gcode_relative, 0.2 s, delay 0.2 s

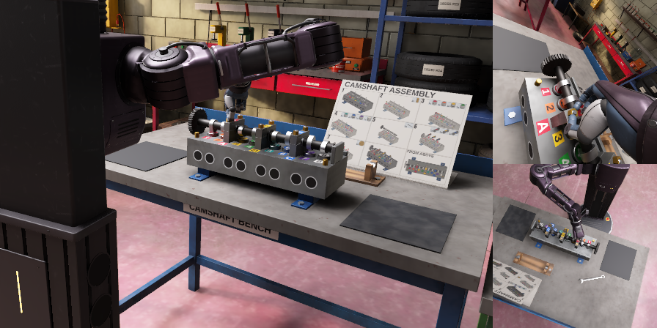R 477 -113 161, 0 0 -100, 87 49 0, 3, tips 15 27 90, 15 49 91, 6 36 60, -8 34 54, -18 33 49. Base. Camera -676 -611 445, 89 34 -31, 37 -93 5

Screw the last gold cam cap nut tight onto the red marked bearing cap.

G91 G1 X-0.9 Y-0.4 Z-0.3 A0.0 B0.1 C-9.2 S0.0
M100 (thumb) 0.1 0.6 -1.0
M100 (index) 0.1 -1.3 -1.0
M100 (middle) 0.0 0.0 -1.4
M100 (ring) 0.0 0.0 -1.1
M100 (little) 0.4 1.0 -1.2
